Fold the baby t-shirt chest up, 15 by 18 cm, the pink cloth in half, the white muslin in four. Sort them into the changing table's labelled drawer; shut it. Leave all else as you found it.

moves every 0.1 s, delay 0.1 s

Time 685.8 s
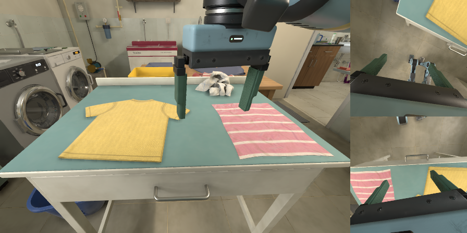C533 R519534306500600500402500479110e589507294 L422531277501600500598500522110e374512229 E488533

hold
E504510
E515536
E528567
E538591
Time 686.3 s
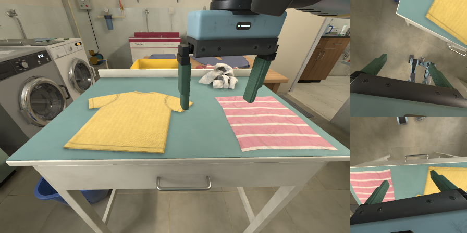C540 R522532306500600500401500484110e592505290 L425528281500600500599500517110e374510237 E491540

E540596
E533580
hold
hold
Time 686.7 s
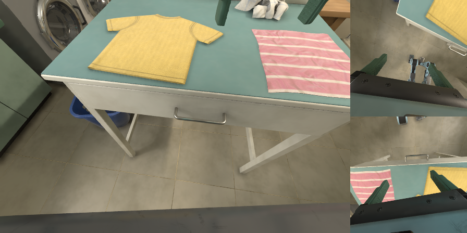C560 R533525306500600500400500497110e599498281 L432522295500600500600500503110e376504258 E499559

hold
hold
hold
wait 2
R500499500e500503502 L500499500
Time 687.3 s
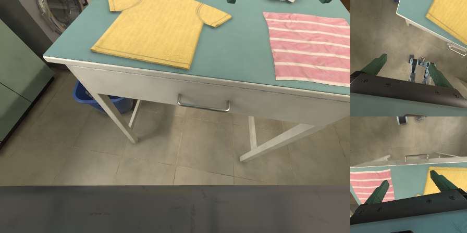C562 R534525306500600500400500499110e600498280 L434521297500600500600500501110e377503261 E500562

R500492499e496510509 L500493499e500491497
R500484498e493508512 L500484498e501482495
R500477498501500500500e494494505 L500476498501500500500e502478496
R500474499e495482498 L500474499e503478498
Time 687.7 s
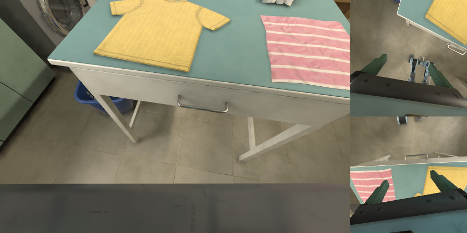C562 R534524307500600500400500499110e599505284 L433520298501600500600499501110e377503261 E500562

R500478500e497480497 L500478500e503480499
R500481501e498480496 L500481502e502480498
R500483502e498481497 L500483502e502481498
R500487502499500500500e499484497 L500487501e501483498
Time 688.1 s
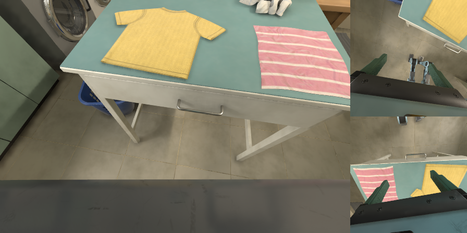C562 R534524311500600501400500499110e597505286 L433520302500600500600500501110e378503264 E500562

R500494501e500489498 L500494501499500500500e499488499
hold
R500501501
hold
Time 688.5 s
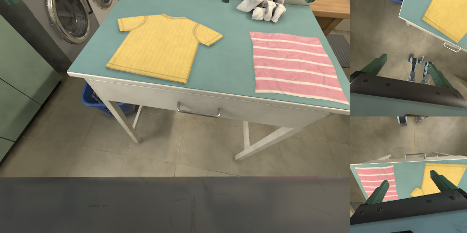C562 R534527313500600500400500499110e597507287 L433524304500600499600500501110e378504265 E500562

hold
hold
B502502499
B507508496
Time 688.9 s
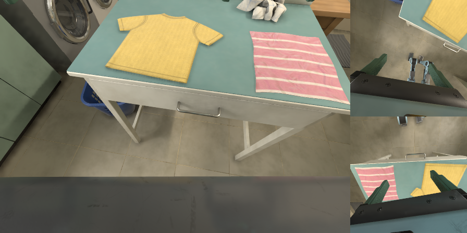C562 R534527313500600500400500499110e597507288 L433523304500600500600500501110e378504265 E500562

B514514492
L498501502 B520520488
B524525485
B528529483
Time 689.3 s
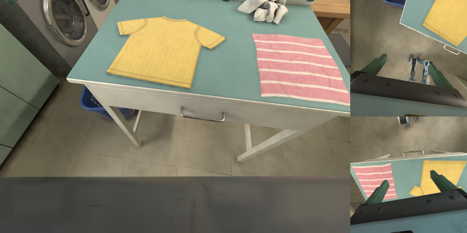C562 R534527313500600500400500499110e598507287 L433523304500600500600500501110e379504263 E500562

B531532482
B533533481
B534534480
B533533480
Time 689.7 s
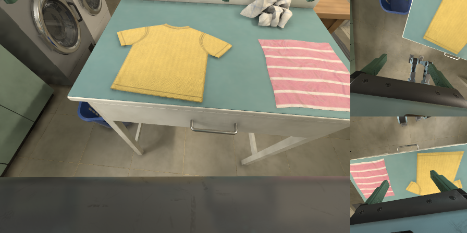C562 R534527313500600500400500499110e599507286 L434523304500600499600500501110e380504262 E500562

B531531481
B528529483
B524525486
B520520489
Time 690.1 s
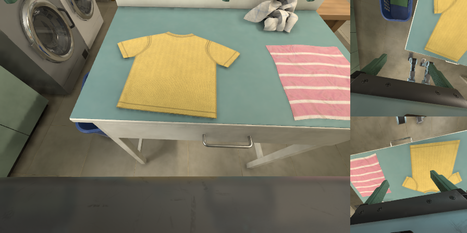C562 R534527313500600500400500499110e598507286 L434523304500600499600500501110e380504263 E500562

B514514492
B508508495
hold
hold
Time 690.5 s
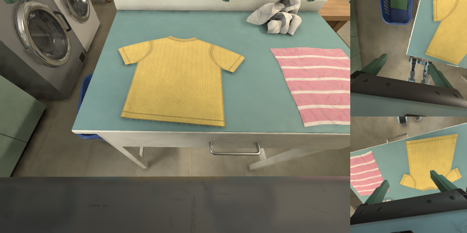C562 R534527313500600500400500499110e597507287 L434523304501600499600499501110e379504264 E500562

hold
hold
hold
R488502498500500500496e494491499 L504503511500500500496
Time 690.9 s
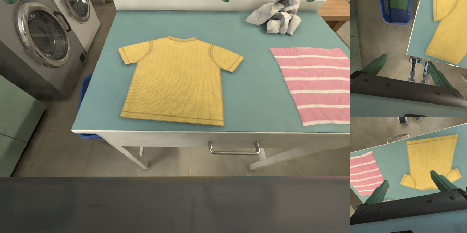C562 R534527313500600500400500499110e597507287 L433523304500600499600500501110e378504265 E500562

R476504496500501500491e486486500 L508506522500501500490
R468506495 L510509529
R465508495500501500493 L511511531500501500494
R463510494500502500500 L513513533501502500500
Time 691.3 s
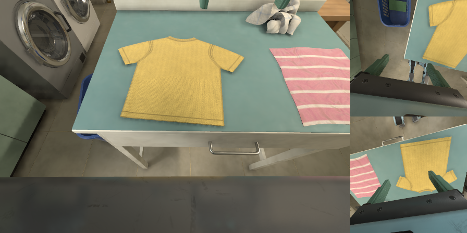C562 R523529311500600500400500500095e592503288 L437526313501600499600499500094e382504269 E500562

R462513494500502500493 L513515534501502500492
R461516494 L513517535500502500500
R461518494500502501493e471501506 L513520535500502500492e520504517
R461520494e471501505 L513523533501502500500
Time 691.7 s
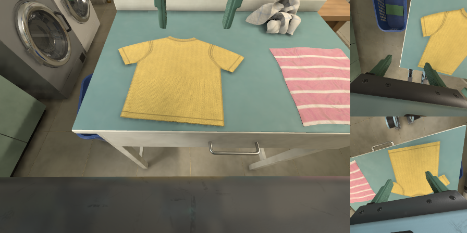C562 R505536308501600500400501503080e576503293 L443534330501600499600499497078e393507280 E500562

R462522494500502500492 L513524531501502500492
R464525495500502500500 L512526530501502500500
R466527496500502501492 L512528528501502500492
R468528496500502501500 L512529523501502500500
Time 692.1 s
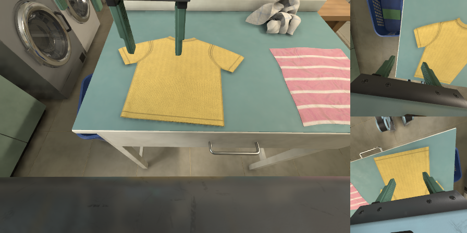C562 R490545306501600500400501506065e565505294 L448544342500600499600499494063e400510285 E500562

R471528496500502500493 L511530520501502500492
R475527497 L509529516501502500500
R477528498501501501491 L508529513500502500495
R480528498 L508529511e508512506
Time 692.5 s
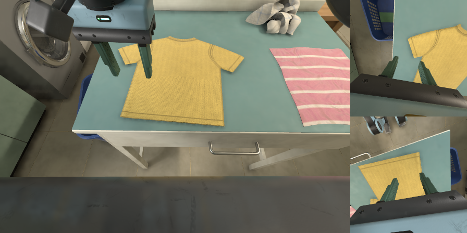C562 R478557305501600500400501508050e554511296 L452557351500600500600500491049e406517291 E500562

R484528499500501500492 L507530509500501500495e506511505
R487528499 L505529506
R488528500500500500494 L505529505501500500496
R490526500 L504526504
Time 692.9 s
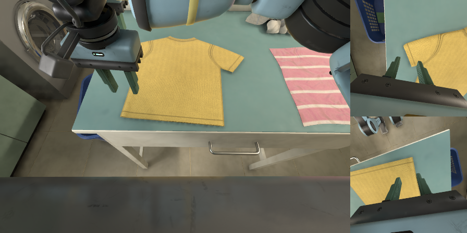C562 R471570304500600500400500510034e548517297 L455570354500600499600500490040e409522293 E500562

R494523500 L503523502
R497514500 L502513501
R499504500
L500499500500500500500
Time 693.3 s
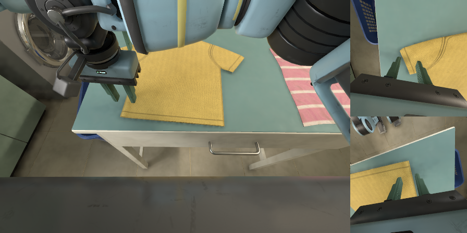C562 R469578304500600500400501509034e545523297 L456578355500600500600500491040e410527294 E500562

hold
R500500500 L500500500
R501503500 L499503500500500499500
R501505500500500498500 L499506500500500498500
R501507500500500497500 L499508500499500497500
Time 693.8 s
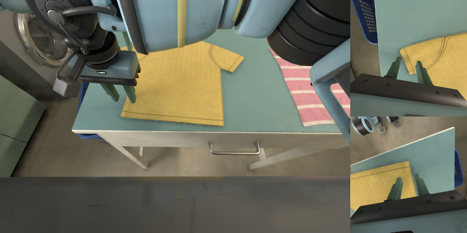C562 R469578304500600500400500509034e545523297 L456578355501600500600499490040e409527294 E500562

R501508500500500497500 L500508500499500497500
R502508500500500497500 L500507500500500497500
R502507500500500497500 L500506500500500498500
hold
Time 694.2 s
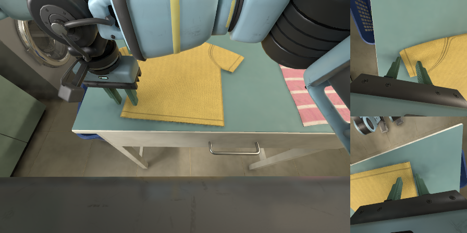C562 R469582304505600500401505509034e543524297 L456582355505600499599495491040e408530294 E500562

L500501500500500499500
hold
hold
R500501500 L500502500
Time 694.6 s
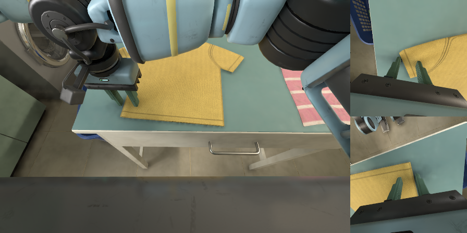C562 R470583304506600500401506509034e542524297 L456582355506600500599494491040e407531294 E500562

R500502500 L500503500
R500502500
hold
hold
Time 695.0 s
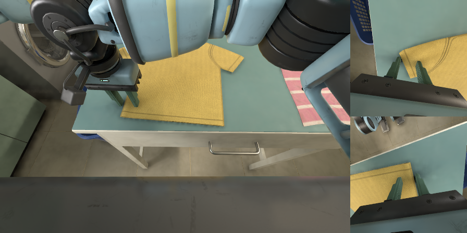C562 R470583304506600500401506509034e542525297 L456583355506600500599494491040e407531294 E500562

hold
R500501500
R500502500
R500502500
hold
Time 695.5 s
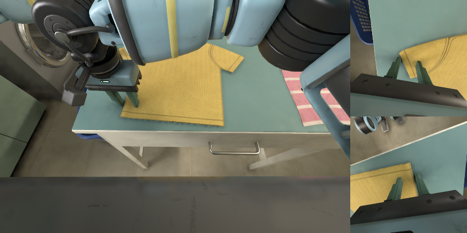C562 R470584304506600500401506509034e542525297 L456583355506600500599494491040e407531294 E500562

hold
R500502500
R500503500
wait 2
R501503500499500500496e502499500 L501502500500500500496
R502503500499500500493e501497500 L502502499500500500491
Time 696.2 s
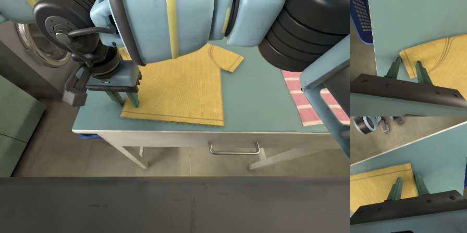C562 R469584304506600500401506509032e542525297 L456583355506600500599494491040e407531294 E500562

R503502500e502498500 L503502499
R503502500500500499496e502500500 L503502500499500500496
R503502500 L503502500
R502503500500500500497 L503502500500500500495
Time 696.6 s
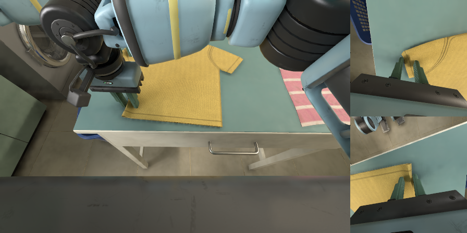C562 R470585304506600499401506509023e543525297 L457584355506600499599494491027e408531294 E500562

R502502500 L503502500
R502502500500500500496 L503502500500500500496
R503503500 L503502500
L503501500499500499497
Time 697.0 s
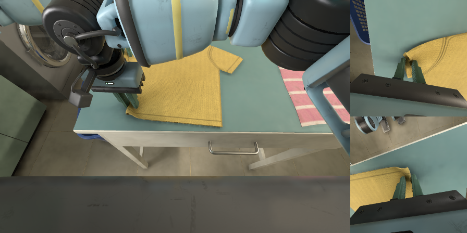C562 R471585304506600500401506509016e544525298 L458584355506600500599494491018e408531294 E500562

hold
L502502500500500500500
hold
hold
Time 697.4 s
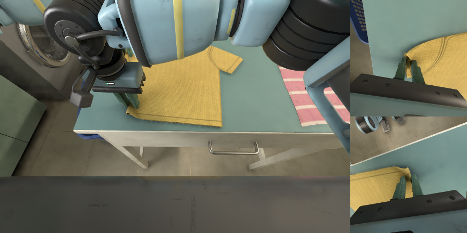C562 R471585304506600500401506509016e544525298 L458584355506600500599494491015e409532295 E500562

R502503501500500500496 L502501500500500500497
R503503501500500500492 L503501500500500500490
R504503500500500500493 L504502500500500500494
R503503500 L503502500500500500495
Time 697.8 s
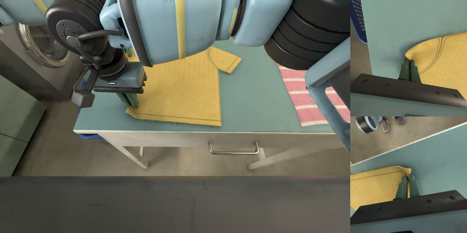C562 R472585304506600500401506509005e545525298 L459584355506600500599494491003e409531295 E500562

R502503500500500500495 L502501500
hold
hold
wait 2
R501498500499500502500 L502496500500500501500
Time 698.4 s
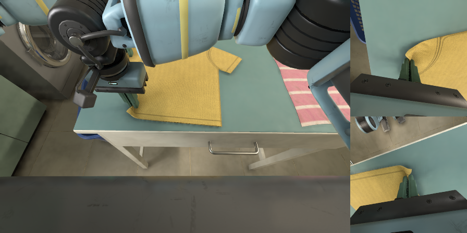C562 R473585304506600500401506509003e546525298 L460584355506600500599494491002e409531295 E500562

R502493500500500504500 L504491500500500502500
R502490500501500505500 L507485500500500503500
R502489500501500506500 L508483499500500504500
R502490500501500507500 L510483499501500504500
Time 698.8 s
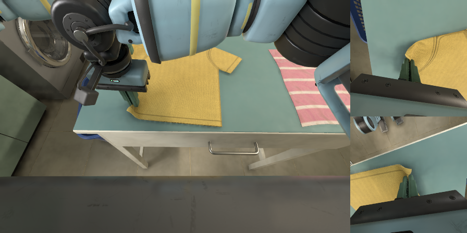C562 R473583304502600500400502509003e549524298 L461581355503600500600497491002e412529295 E500562

R503492500502500508500 L511484499503500504500
R504494500502500508500 L513485498503500503500
R504495500502500507500 L513487498503500502500
R503496500502500506500 L512489499502500502500
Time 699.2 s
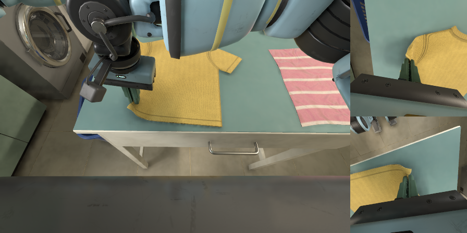C562 R475579304490599503401490509003e557523299 L466573354498600503600503491002e416525296 E500562

R503498499501500505500 L510492499502500502500
L506496500
R500500500500500501500 L502499500
hold
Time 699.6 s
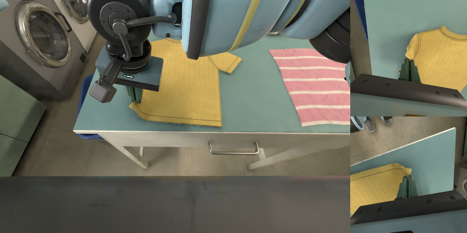C562 R476578304483598505402483509003e562524300 L471570354495600506599505491002e419523297 E500562

R500500500
hold
L501500500
R501500500501500501500 L504498500500500501500
R502499500501500503500 L507496499501500502500
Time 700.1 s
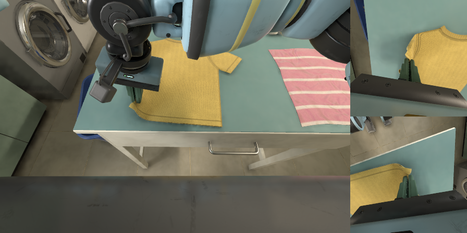C562 R476578304483598505402483509003e562524300 L471570354495600506599505491002e420523297 E500562

R503498500501499504500 L510495499502500502500e507492500
R503498500501499504500 L512496499502500502500
R503498500501500504500 L513496499501500502500
R504498499501500504500 L513496499502500502500
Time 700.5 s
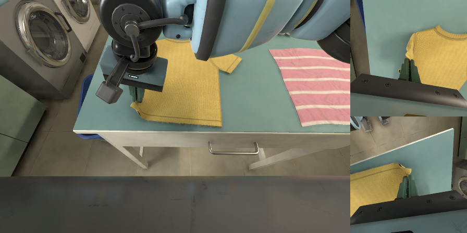C562 R477577304478597506403478508003e565524300 L475568354493599508599508491002e423520297 E500562

R504499499501500504500 L515496498502500503500
R504499500502500505500 L516497498502500503500
R505499500502499506500 L517499498502500503500
R506499499501499506500 L517500498502500502500
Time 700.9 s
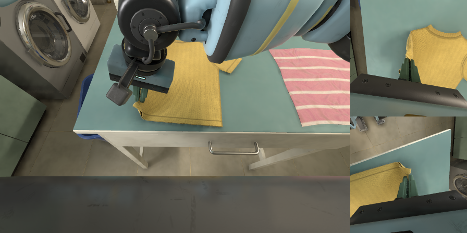C562 R479576304472596509404471507003e571526300 L481566353489599510599512492002e430519298 E500562

R506500499501500505500 L517502498502499502500
R506501499502500505500 L518503498503499503500
R506501500502499506500 L518505498503500503500
R506502500502499506500 L518506498502500502500
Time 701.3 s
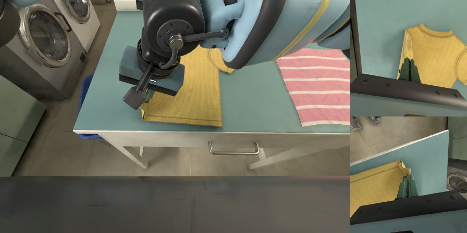C562 R482576303463592511407463506003e579529299 L490567352484598514598517493002e439519298 E500562

R506502500502500506500 L517507499502500502500
R506503499502500505500 L516508499502500502500e518499499
R506503500502499505500 L515508498502500502500e515500499
R505503500501499505500 L514508498502500502500e514502499
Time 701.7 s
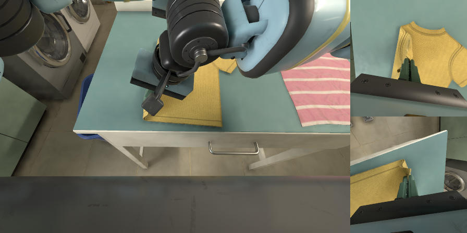C562 R484577303457589513410456504002e584531298 L496570352482597516598520494002e444520298 E500562

R505503499501500505500 L512510499
R504503499501500505500 L511509499501500501500
R503503500501499504500 L509509499501500501500
R503503500501499504500 L509509499501500501500
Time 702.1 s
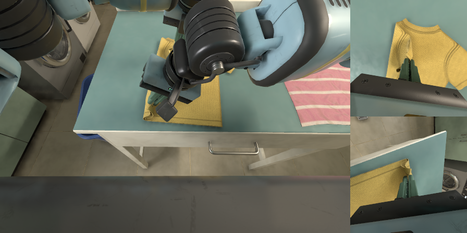C562 R486579303450585514414449503002e590534296 L502574351480596518597522494002e450522298 E500562

R503503500501500503500e508502497 L507509499501499501500
R502502500501500503500 L506508499
L503505500500500501500
R500501500 L501502500
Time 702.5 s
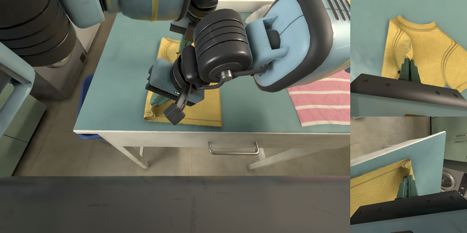C562 R487580303446583515417445501002e594536295 L505578351478596519597523495002e454524297 E500562

L500500500
hold
L500500500
R500500500500500498500 L500502500500500498500
R501501500500500496500 L501504500500501496500
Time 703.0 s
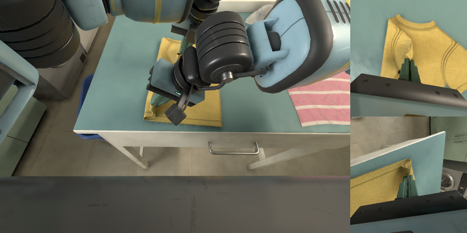C562 R487580303445582515417445501002e594536295 L506578351478596519597524495002e454524297 E500562

R500501500500500496500 L501504500499501496500
R501500500499501495510 L502504500499501496510
R502501500499501493506 L503503500500501496507
R503502499499501492506 L504502500500500496513
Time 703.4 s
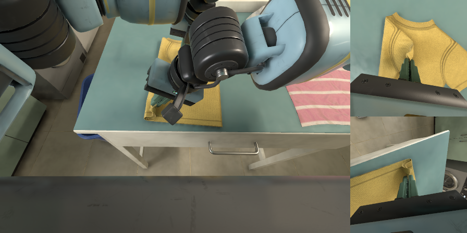C562 R488580303451586515413450502008e591534296 L506580351484597519598518494007e451525298 E500562

R504501500499501492500 L506501499499500496500
R505501500499501491508 L508501499499501496514
R506501500499501491500 L508500499500501496500
R506501499499501491500 L508500499500501496500
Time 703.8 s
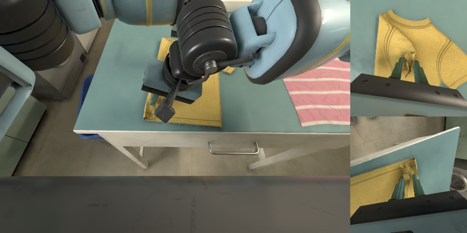C562 R489581303462592514408462504022e587530297 L509581350489598518599512493030e450527298 E500562

R507501499500501493500 L509500499500501497500
R507501499500501495500 L511500499499501497503
R507500499500501496500 L512500499499500497500
R507500499500500497503 L512500498500500497500
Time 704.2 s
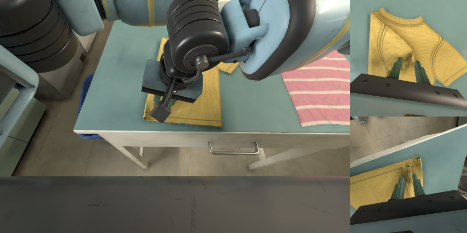C562 R492581302472595514404471506022e584527298 L513581350495598518599507491033e451527298 E500562

R508500499499500497500 L513500498500501497500
R510501499499500497500 L513500499500501497503
R510501499500500497500 L512499499500500497500
R510500499500501496504 L512498499500500498500
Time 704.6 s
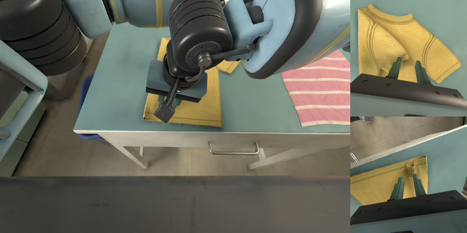C562 R496582302477596514403476506025e585526297 L518581350499598517600502491036e454528298 E500562

R510497500 L511496498499500499500
R510495499500500498500 L509495499
R506496499 L506496500
Le502508500
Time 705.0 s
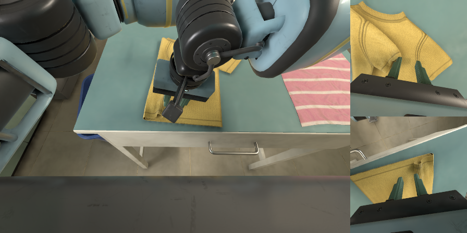C562 R500581302481597514402480507029e587525297 L523579349501599516600500491036e459528297 E500562

R500500500e500496499 Le499514501
L499500500e500515501
R501498500500500500503 L501497500500500500503e503510500
R506493500 L504493499499500500500
